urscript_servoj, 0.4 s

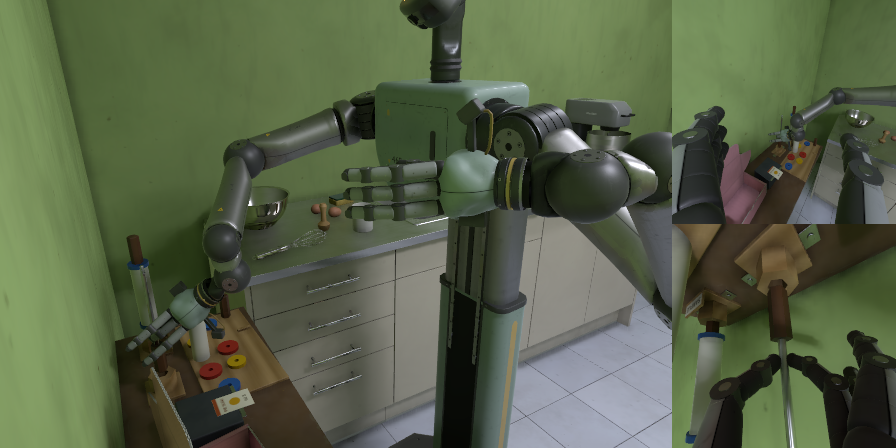R joints 77 19 -106 79 -74 -61 101, 685 -210 157, 66 -45 -60, 58 81 4, 3, tips 0 -11 144, 23 77 145, 0 9 146, -23 78 145. L joints -6 54 50 128 -64 38 167, 433 285 569, 46 -88 -7, -89 -46 0, 126, tips 0 76 145, 23 -74 147, 0 -74 147, -23 -74 147. Torso joints 874. Base. Camera 788 753 728, -48 -80 -35, -85 53 -4
servoj([1.3472, 0.3331, -1.8576, 1.3786, -1.2943, -1.0636, 1.7641]) # right
rq_move(249) # right
set_thumb([0.000, -0.011, 0.144]) # right
set_index([0.023, 0.077, 0.145]) # right
set_middle([0.000, 0.009, 0.146]) # right
set_ring([-0.023, 0.078, 0.145]) # right
servoj([-0.0964, 0.9406, 0.8699, 2.2263, -1.1245, 0.6712, 2.9198]) # left
rq_move(0) # left
set_thumb([0.000, 0.076, 0.145]) # left
set_index([0.023, -0.074, 0.147]) # left
set_middle([0.000, -0.074, 0.147]) # left
set_ring([-0.023, -0.074, 0.147]) # left
set_torso([0.874])
set_base([0.000, 0.000, 0.0000])

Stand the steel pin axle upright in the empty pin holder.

servoj([1.3347, 0.3289, -1.8678, 1.3606, -1.2538, -1.0697, 1.7506]) # right
rq_move(255) # right
set_thumb([0.000, 0.013, 0.129]) # right
set_middle([0.000, -0.028, 0.120]) # right
set_ring([-0.023, 0.079, 0.145]) # right
